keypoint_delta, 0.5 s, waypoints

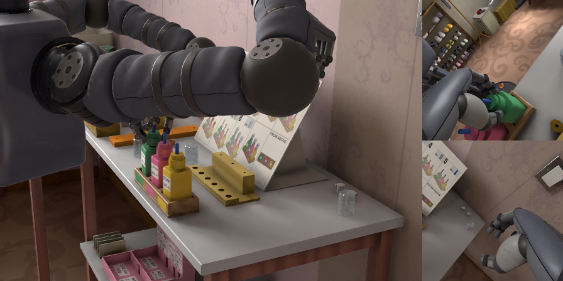R 166 270 1092, 0 100 0, 79 0 62, 38, tips 15 21 125, 24 73 125, 6 73 125, -10 40 66, -21 39 60. L -124 471 1338, -1 100 0, 100 1 6, 28, tips 14 -26 124, 24 -69 125, 6 -70 126, -11 -43 56, -22 -42 51. Base. Camera 1413, 0 34 94, 100 -1 0

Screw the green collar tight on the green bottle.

R500500500t500500500i500500500m500500500r500500500l500500500 L500500500506501501492501500t500504500i500496500m500496500r500500500l501500500 B500500500
